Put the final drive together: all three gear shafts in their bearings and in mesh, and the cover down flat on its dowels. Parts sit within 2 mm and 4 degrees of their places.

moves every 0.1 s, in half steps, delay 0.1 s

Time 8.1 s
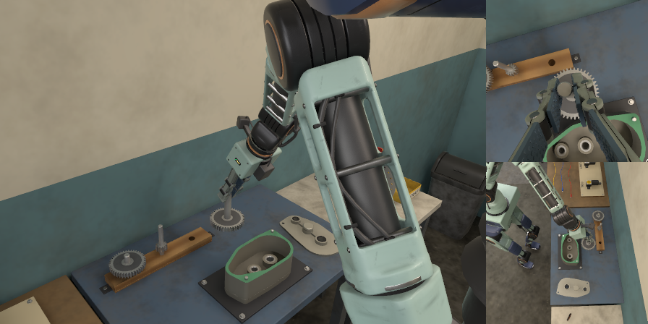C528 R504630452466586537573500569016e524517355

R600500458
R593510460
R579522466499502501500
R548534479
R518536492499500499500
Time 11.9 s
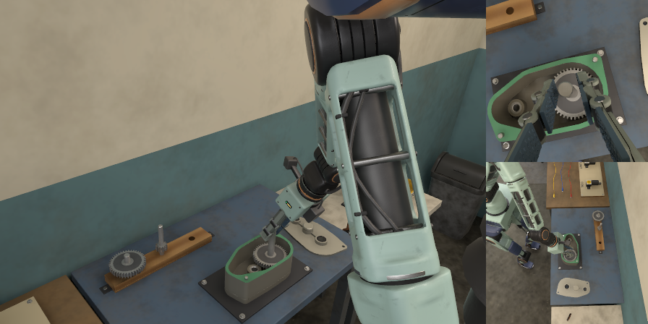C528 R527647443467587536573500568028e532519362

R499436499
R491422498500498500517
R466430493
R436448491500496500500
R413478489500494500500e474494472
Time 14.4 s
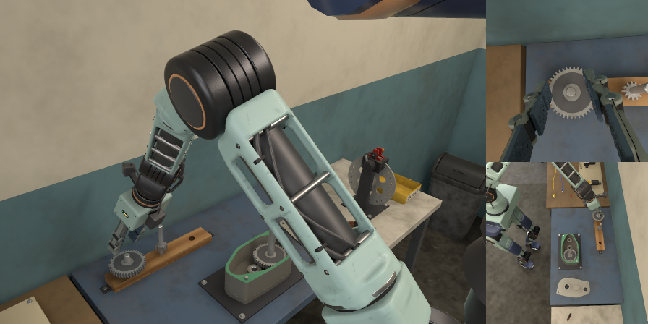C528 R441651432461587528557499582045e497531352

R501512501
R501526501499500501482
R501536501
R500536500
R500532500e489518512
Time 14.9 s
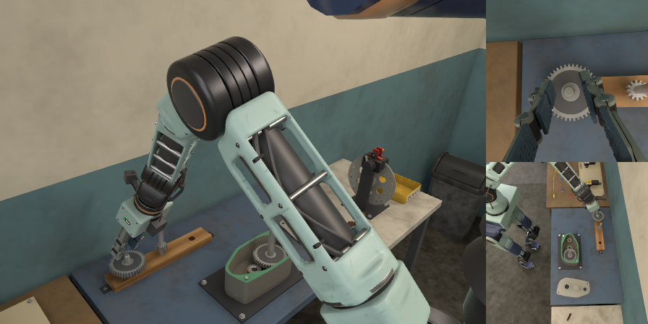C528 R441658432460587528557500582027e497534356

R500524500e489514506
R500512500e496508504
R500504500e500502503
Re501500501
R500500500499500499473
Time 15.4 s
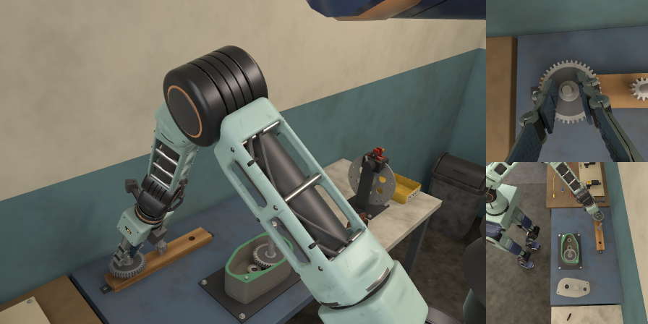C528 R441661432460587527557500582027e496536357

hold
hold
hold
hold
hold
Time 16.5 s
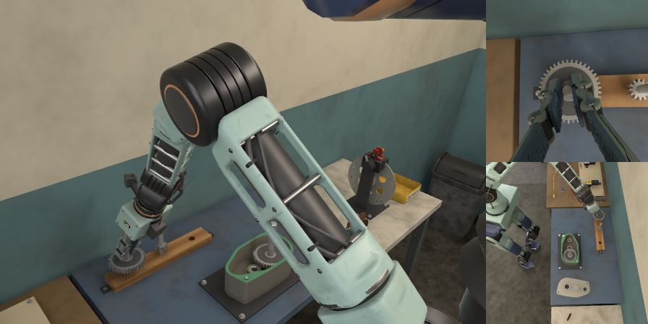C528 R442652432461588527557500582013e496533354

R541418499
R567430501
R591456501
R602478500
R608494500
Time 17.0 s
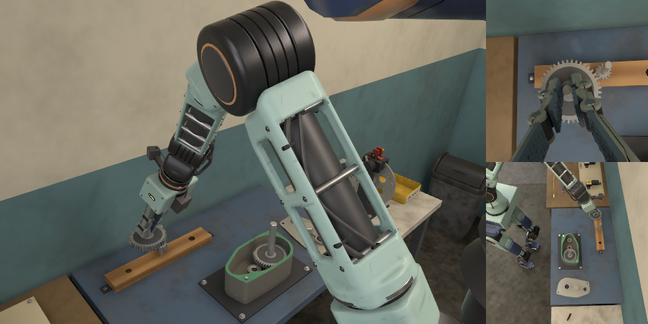C528 R460640432460588527557500582013e509521349

R606498501
R605498500
R606498499
R605498497
R606500499
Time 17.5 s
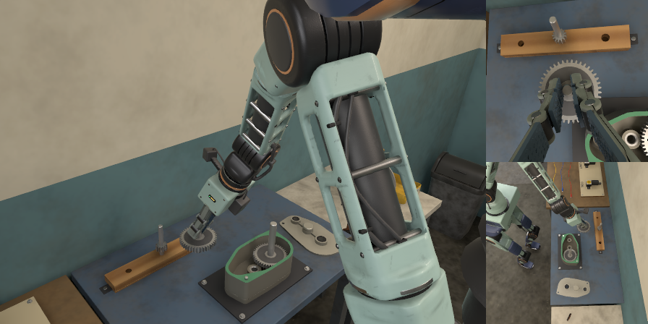C528 R492640431460588527557501582013e524516351

R606498499
R602502500
R588522504
R571542505501500499500
R543546506
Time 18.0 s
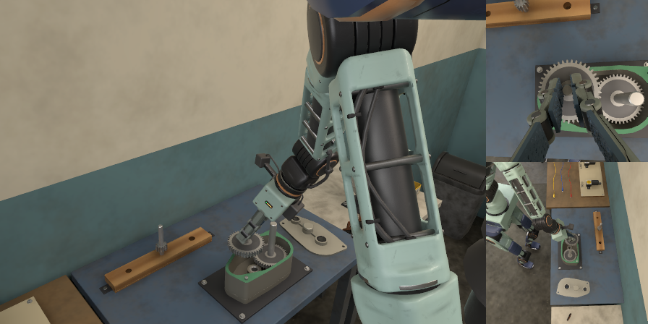C528 R514645432460587527557500582013e532516357

R519536503
R504518501
R500504500
hold
hold
R501498499
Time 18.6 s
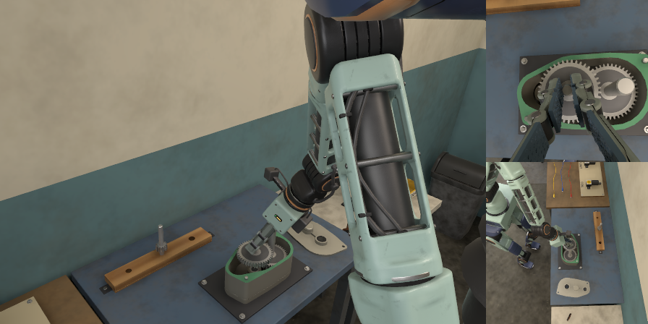C528 R516651433460588527557500582013e532519361

R503502500499500499500
R503506503
R501506501
R500506500e492506506
R501506499
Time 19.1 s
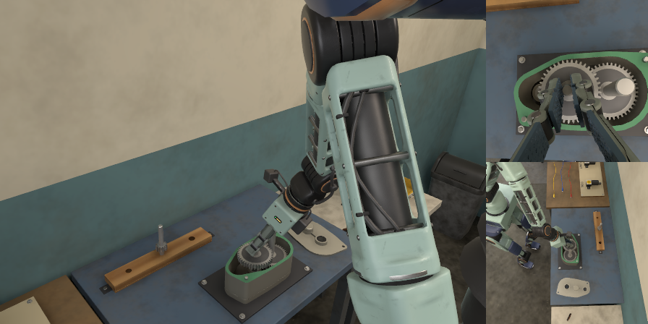C528 R517653433461588527557500582013e531520363

R500506500
R501506499
R501506499
R501506499
R501506499
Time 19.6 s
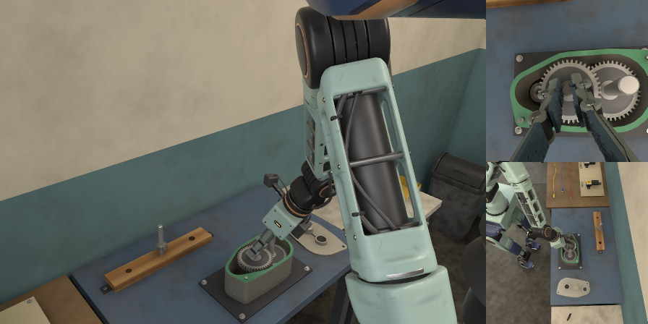C528 R517655433461588527557500582013e530522365

R501506499
R500506500
R500506500
R501504499
hold
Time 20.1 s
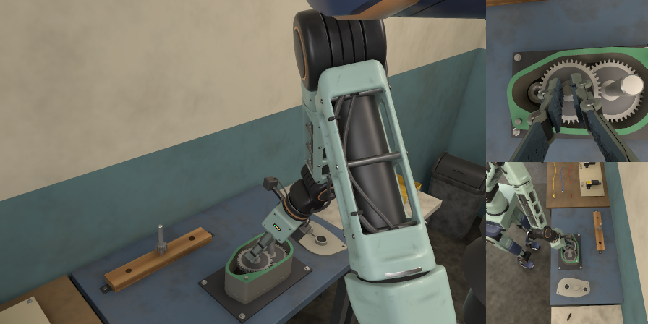C528 R517657433461588527557500582013e530523367

R501504499
hold
hold
R501502499499502499512
R501500499
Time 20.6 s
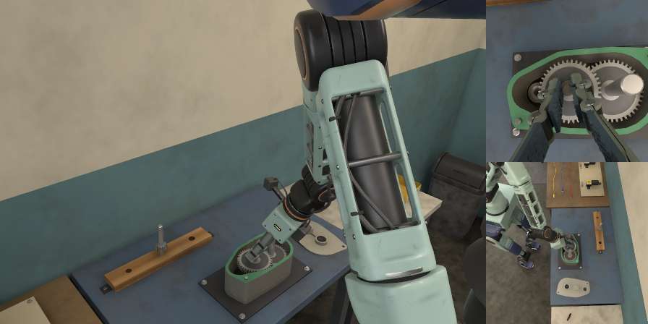C528 R517657433461588527557500582013e530523366

R501498499500500500500
R500498500
hold
hold
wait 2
R500484500
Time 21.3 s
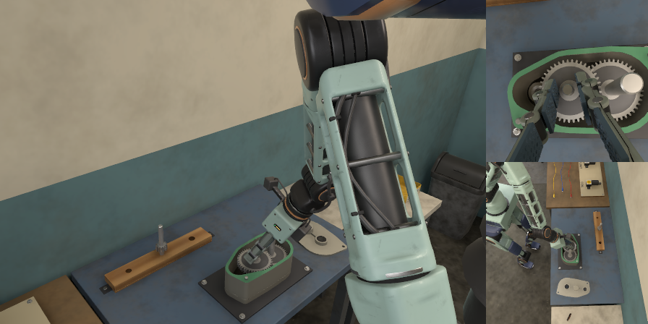C528 R517657433461588527557500582025e530522366

R497466500
R489444501
R473430506500500500520
R447442514
R419466521
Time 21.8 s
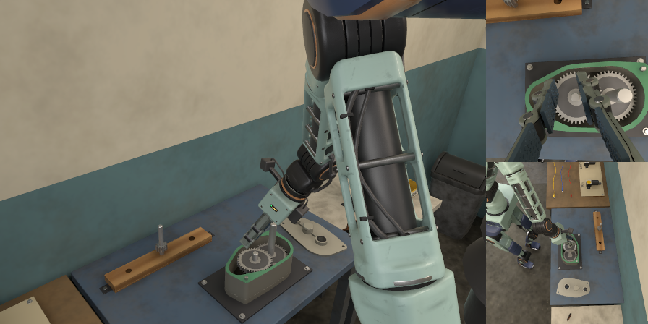C528 R511643434461588527557500582038e530517356

R404482526
R401490524501500501500
R404494524
R401496524
R402500525501502501500
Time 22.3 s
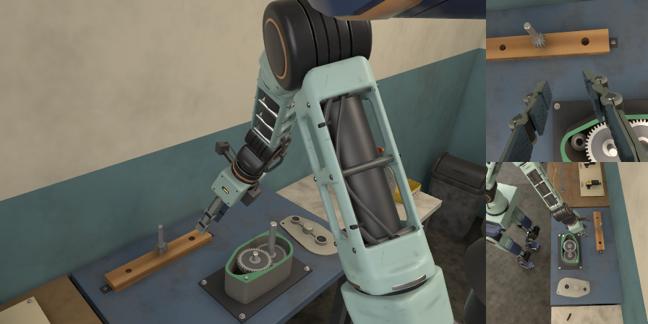C528 R484640441461588527557500582045e518520356

R402504525
R406506523
R416508521
R437506516
R458504511
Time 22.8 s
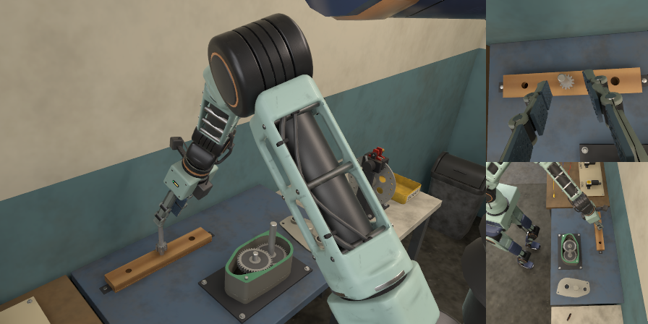C528 R460642447461588528558500582045e506529358

R479502505
hold
hold
R501498501501500501500
hold
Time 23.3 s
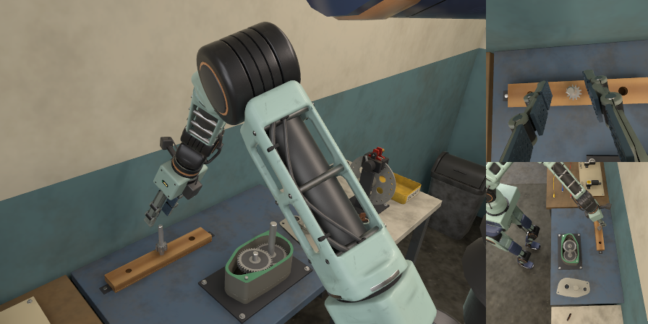C528 R458642448461587528558500582045e505530359

hold
R500512500
R500526500500500500480
R499538501e489518515
R500546503e488522519
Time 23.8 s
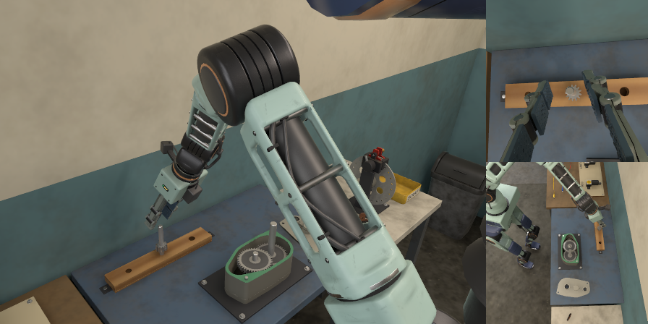C528 R458648448460587528558500582028e504532361

R500546500499498499500
R500538500
R500528500
R500522500
R501512501
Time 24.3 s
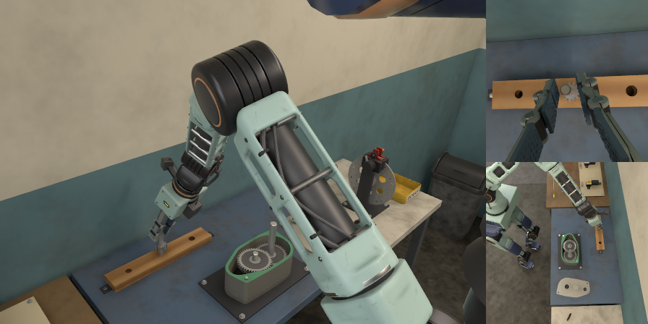C528 R458657448461588527557500582025e502536365

hold
hold
R499498499500500500475
hold
hold
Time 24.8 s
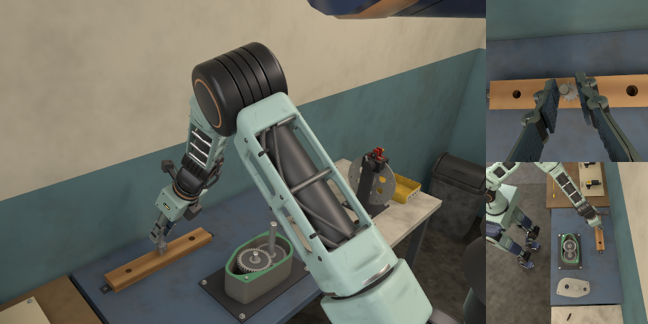C528 R458657448461588527557500582015e502537365

hold
hold
hold
hold
hold
R500486500
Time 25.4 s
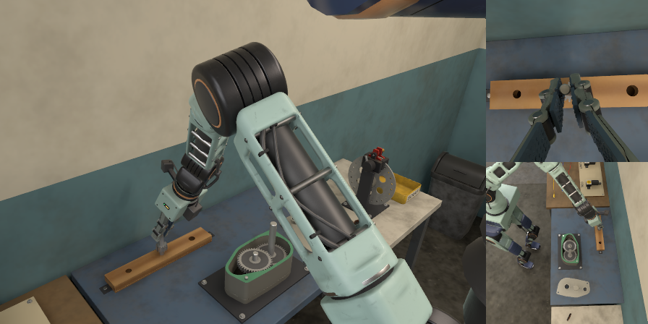C528 R458657448461588527557500582011e502537365

R501468499
R504444498
R508430497
R525422487
R544426478
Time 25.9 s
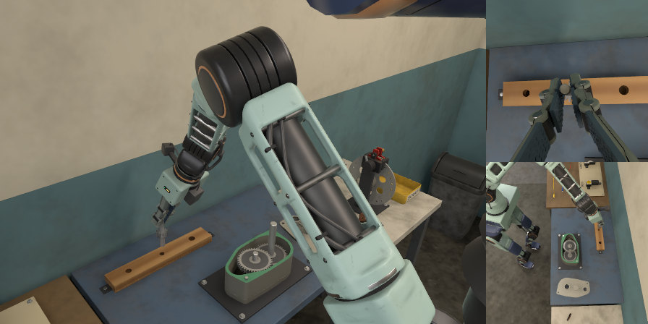C528 R462640446461588528557500582011e505529358

R565444467
R581468460
R588488456
R588498456
R590502454
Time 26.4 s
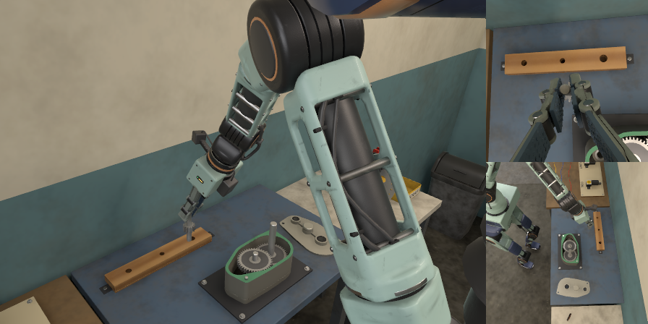C528 R482633436460587528557500582011e520516349

R590504454
R590506454
R586512459
R566536468
R541560481
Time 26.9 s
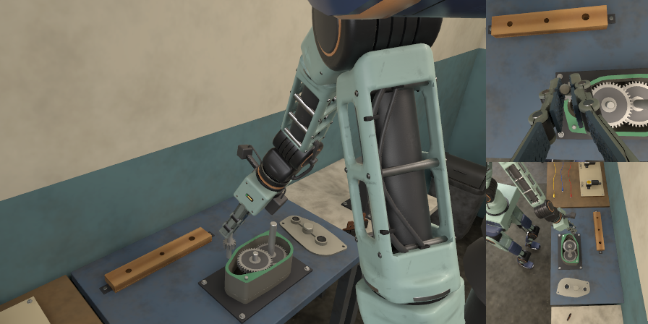C528 R505639424460587528557500582011e532511346

R518560492e482520538
R505542497
R500520497
hold
R500500500
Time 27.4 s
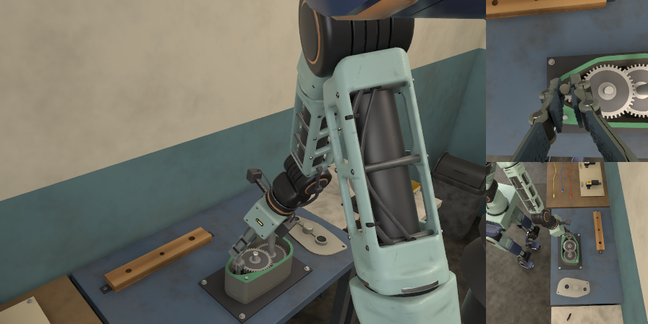C528 R507647424461588527557500582011e529515352

hold
R500500500
R500504500
R501508501
R500510503
R500508500
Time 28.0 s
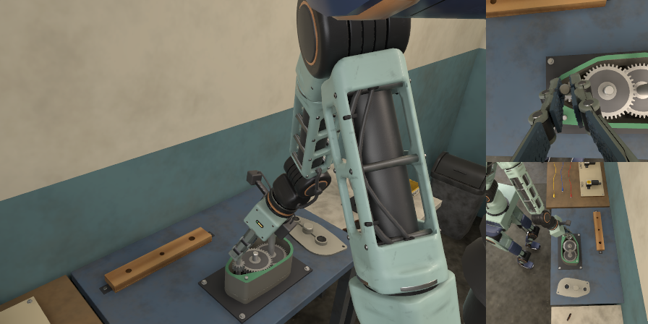C528 R507649424461588527557500582011e529515354

R500508500
R501510501
R501510501
R499510499
R499508499
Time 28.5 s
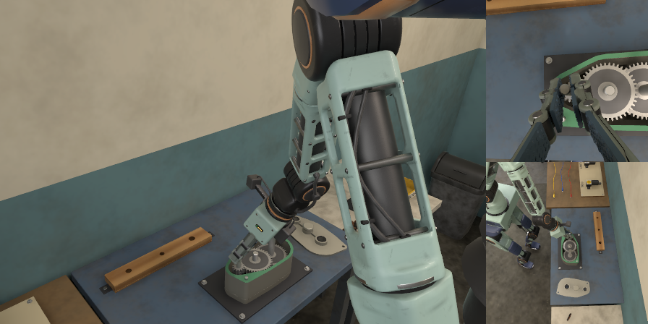C528 R507651424461588528557500582011e528517356

R500510500
R500510500
R500508500
R501504499
hold
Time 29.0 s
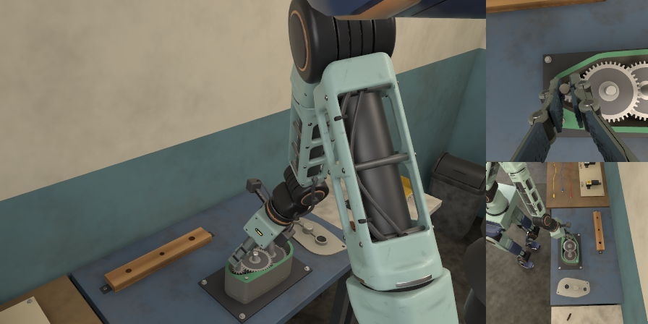C528 R507653424460587528557500582011e527518357

hold
R500502500499500499512
R500500500
hold
hold
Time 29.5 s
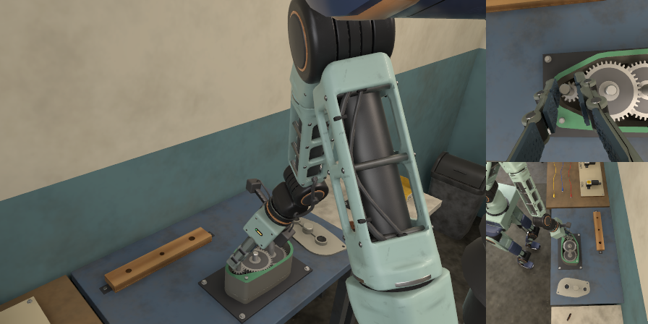C528 R507653424461588527557500582023e527518357

hold
hold
hold
hold
R500482500
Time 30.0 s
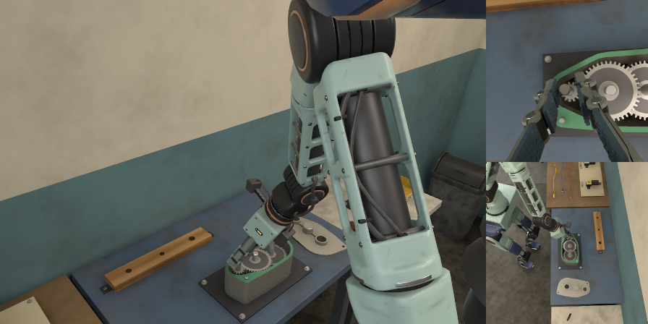C528 R507653424461588527557500582023e527518357

R500460500
R501434499
R506416505500502500537
R524420527499512499500
R545438551497522497500
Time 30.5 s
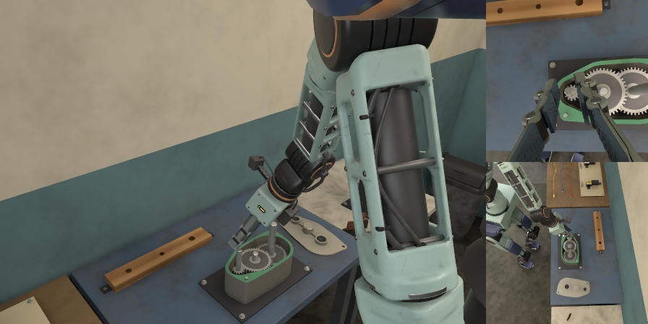C528 R510634428463588529562500578034e533511345

R559474569494532497500
R567502579497540497500
R570516584499544499500
R571520583500544497500
R569528578501542499500
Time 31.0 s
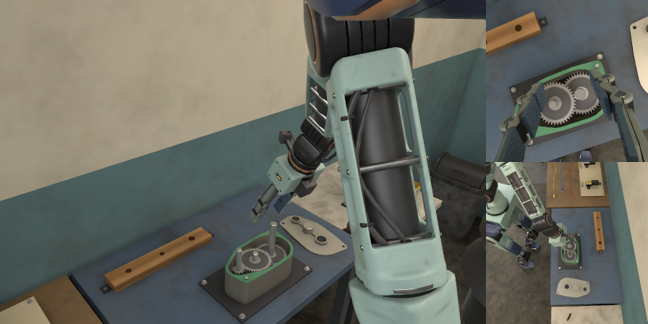C528 R527634447476590537584501554060e528516354

R569534578503544500500
R568540577504542498500
R565548574506544500500
R560554570507544501500e481556563
R559560569507542501500e484562563
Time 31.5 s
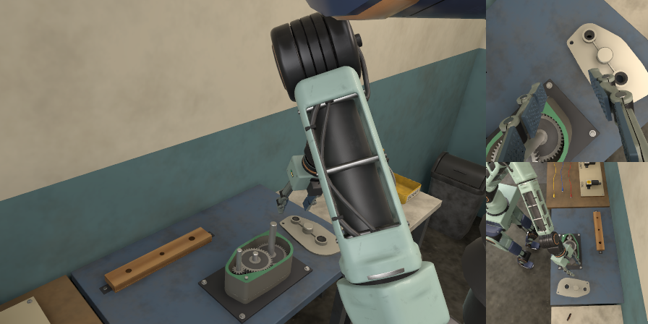C528 R545646467493589546599500516060e523529372

R556564564507534501500e498562562
R550564555507526501500e509558556
R536550541506514500500e512546543
R521534527
R511516515503502500500
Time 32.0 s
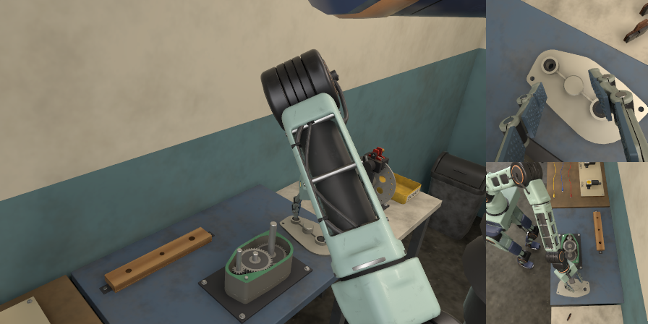C528 R557661481502587550600500496060e524544386

hold
hold
hold
R500514500
R500526500499498499485
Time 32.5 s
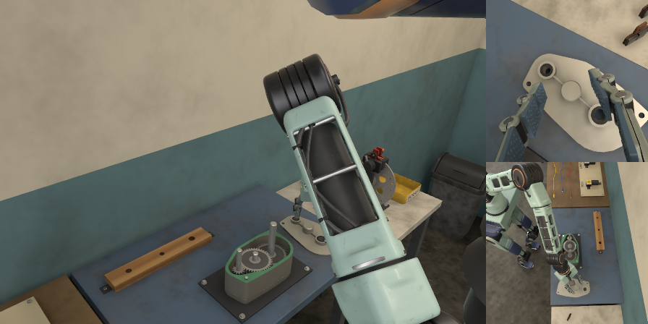C528 R557663481502587550600500496060e525544386

R499534501
R499536501
R500534500
R501524501
R499514499
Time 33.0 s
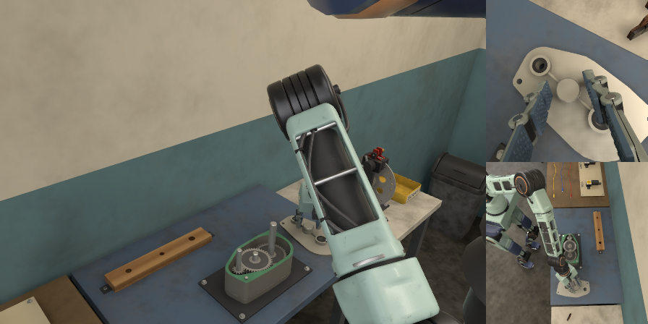C528 R557671481502587550600500497045e527549390

hold
hold
R500498500500500500460
R500500500500500500460
R500500500500500500460
R500500500500500500461
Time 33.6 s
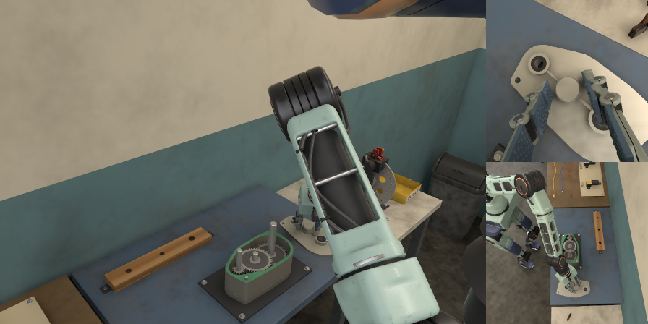C528 R557671481502587550600500497034e527549390

R500500500
hold
hold
hold
R500482500
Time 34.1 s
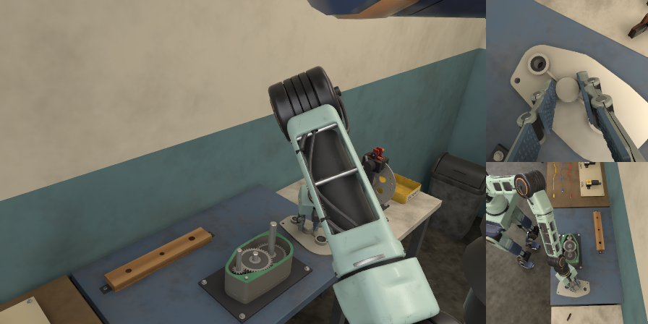C528 R557671481502587550600500496030e527549390

R500462500500498500500
R499432499500488500500
R497414495500474500500
R495412490500460500500
R492422485500452500500
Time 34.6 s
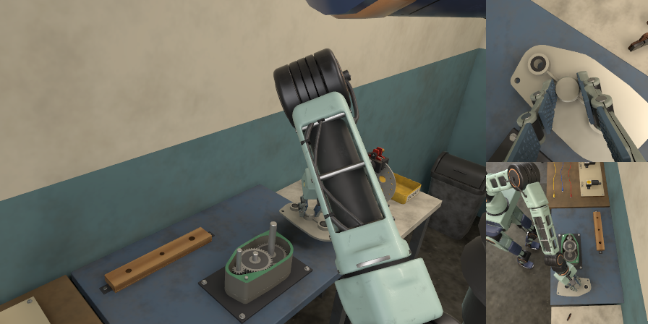C528 R556654480493587549599500515030e530539384

R485430481500448500500
R480434474500446500500e530470479
R475442464500444500500e524472479
R469448456500444500500
R465458452501446501500
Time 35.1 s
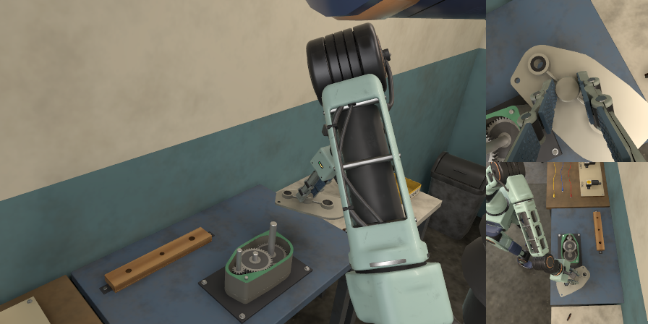C528 R549637471468587538576500565030e538530378

R462468447500446500500
R460476443500446500500
R457482440500444500500
R458490438500444500500
R458494438499446501500
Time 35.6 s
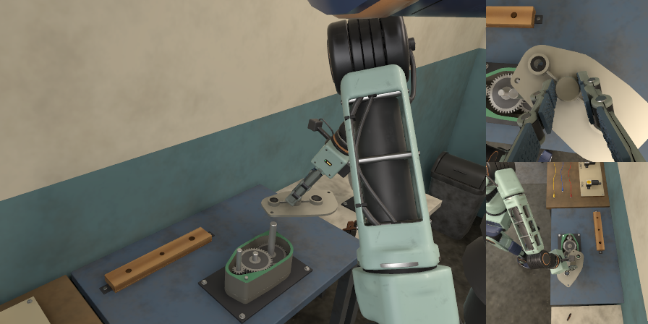C528 R538632455453587517533500594030e542526373

R458498438499446501500
R457500440500448500500
R454500434499450499500
R455498433499458499500
R463498445500474500500
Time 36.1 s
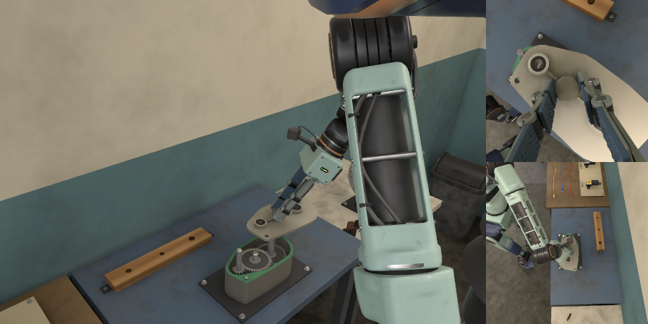C528 R526632437451587495490500599030e540524371

R472498459
R486498479499498501500
hold
R500498500500500500500
hold
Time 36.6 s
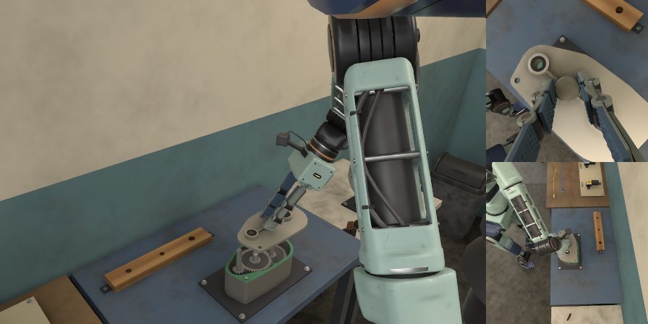C528 R523632434450586493487501599030e539521368

hold
R489500501
R477502501
R472504502
R476504500
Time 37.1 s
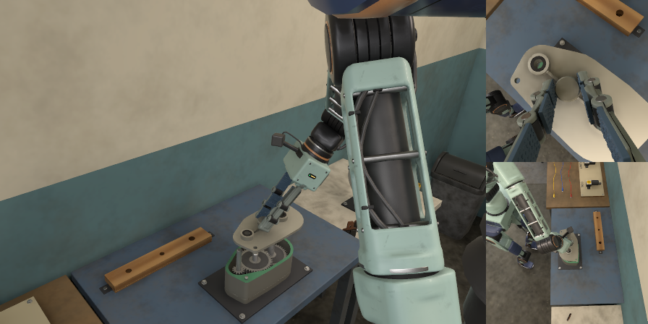C528 R519633434450587493487501599030e538522368

R484508499
R494514500
R500516500
R503514500
R501516499
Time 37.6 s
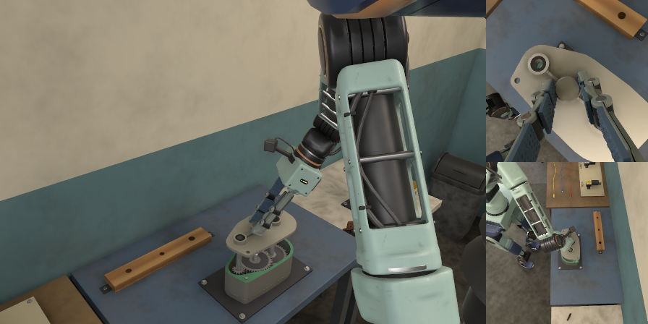C528 R517637434450587493487501599030e537523369

R500520500
R500520500
R501518499
R501522499
R501528501
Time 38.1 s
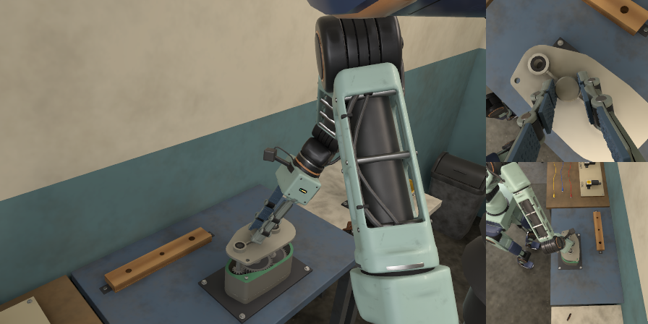C528 R517642434450587493487500599030e537525372

R501532501e492518517
R500530500
R501524499
R500518500
R501516501
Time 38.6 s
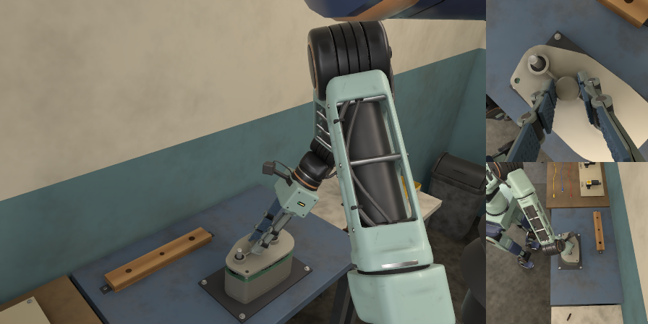C528 R517650434450587493487500599030e536529376

R500516500
R501514501
R501512501
R501508501
hold
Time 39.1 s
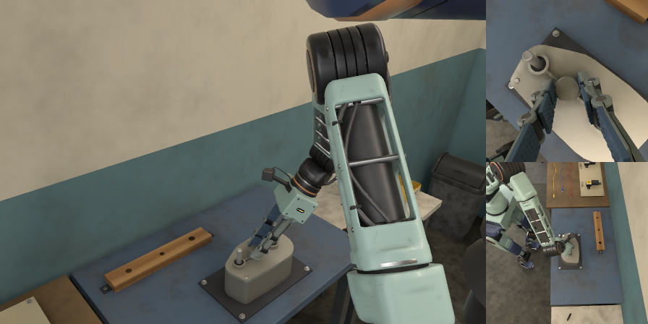C528 R517653434450586493487500599030e536531378

hold
R500504500500500500512
R500500500
hold
R501500501
hold
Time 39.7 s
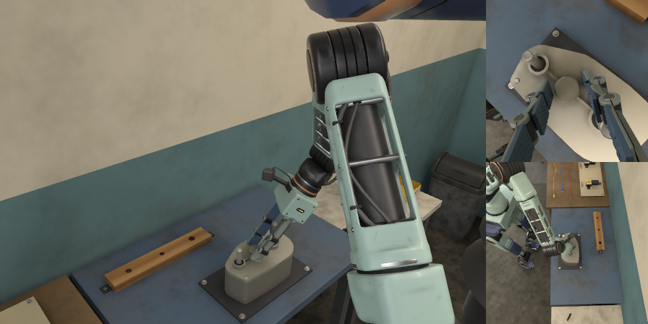C528 R517653434450586493487500599043e536531378

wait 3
R500482500
R500460500
R501432499
R500412497500500500527
R501402490
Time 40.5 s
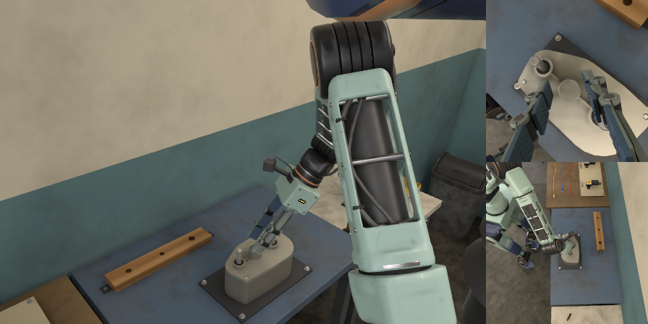C528 R517640434450586494488500599046e537524370

R503408481
R506430478
R506456478
R504482487
R501496496
